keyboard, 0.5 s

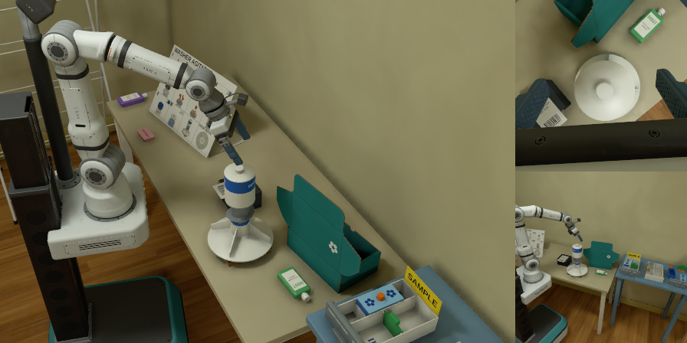R -35 1021 1382, 48 88 -7, -16 1 -99, 110. Base. Camera 1409, 1 62 78, 100 -1 0

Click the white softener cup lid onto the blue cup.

> d5 r13 w72 q10
